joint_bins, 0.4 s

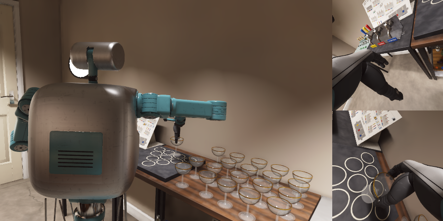R joints 72 84 -77 119 53 -56 53, 465 -396 152, 0 0 -100, 99 -11 0, 74, tips 15 3 125, 21 93 126, 4 92 125. L joints 39 35 -68 142 8 -107 74, 347 115 91, 0 0 -100, -100 0 0, 88, tips 15 5 124, 21 -98 125, 4 -98 125. Torso joints 313. Base. Camera -902 -270 555, 99 -4 -16, -3 -100 4

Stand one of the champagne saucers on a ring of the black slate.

146 75 114 102 125 120 119 158 128 128 128 128 128 128 128 128 128 128 128 128 128 128 128 128 234 128 128 128 128 128 128 128 128 128 128 128 128 128
